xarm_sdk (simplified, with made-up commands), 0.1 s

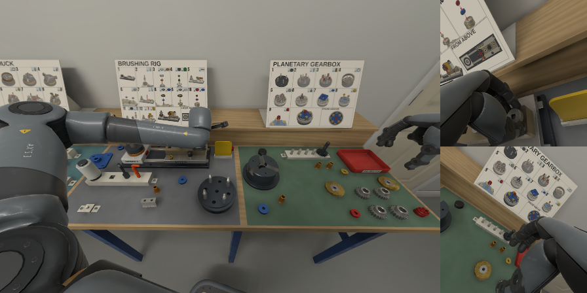R 500 -341 1144, 0 0 -100, 99 17 0, 62, tips 17 7 124, 27 86 125, 6 86 125, -13 40 67. L 603 236 953, 1 0 -100, -81 -59 0, 20, tips 18 -28 123, 25 -64 124, 6 -66 124, -13 -40 63. Base. Head 15 42. Camera 131 21 1399, 72 19 -67, 26 -97 0
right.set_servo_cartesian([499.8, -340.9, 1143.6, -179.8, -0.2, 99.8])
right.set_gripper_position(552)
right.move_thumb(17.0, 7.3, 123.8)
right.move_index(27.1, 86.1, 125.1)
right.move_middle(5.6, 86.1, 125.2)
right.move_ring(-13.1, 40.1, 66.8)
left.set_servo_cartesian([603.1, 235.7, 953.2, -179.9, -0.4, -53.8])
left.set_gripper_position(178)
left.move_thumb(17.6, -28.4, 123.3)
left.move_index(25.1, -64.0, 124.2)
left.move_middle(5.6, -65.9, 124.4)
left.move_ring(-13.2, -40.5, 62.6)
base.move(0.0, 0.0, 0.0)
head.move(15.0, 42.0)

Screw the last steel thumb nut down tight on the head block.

right.set_servo_cartesian([500.0, -340.2, 1143.6, -179.8, -0.1, 99.8])
right.set_gripper_position(554)
right.move_thumb(16.9, 7.4, 123.8)
right.move_index(27.2, 86.5, 125.0)
right.move_middle(5.6, 86.3, 125.2)
right.move_ring(-13.1, 40.1, 66.9)
left.set_servo_cartesian([603.2, 237.5, 953.2, -179.9, -0.3, -82.3])
left.set_gripper_position(47)
left.move_thumb(17.6, -43.3, 119.3)
left.move_index(25.1, -59.1, 122.9)
left.move_middle(5.6, -59.1, 122.3)
left.move_ring(-13.2, -40.5, 60.0)
